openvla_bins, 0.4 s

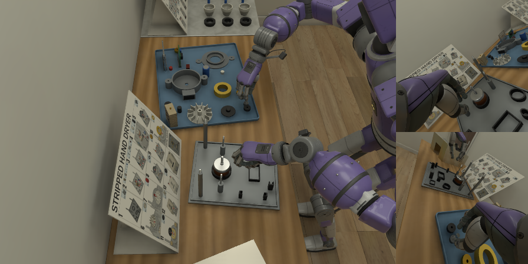R 193 -146 1361, 1 63 78, -64 60 -48, 22, tips 15 29 124, 23 65 126, 6 66 125, -10 40 66. L 145 96 1070, -23 54 81, 91 41 -2, 12, tips 15 -33 125, 23 -60 126, 6 -61 125, -10 -40 66. Base. Camera 1027, -1 -63 -78

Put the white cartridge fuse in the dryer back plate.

128 135 136 128 128 128 58 128 128 128 128 128 128 128 128 128 128 128 128 128 128 128 128 128 128 33 128 128 128 128 128 128 128 128 128 128 128 128 128 128 128
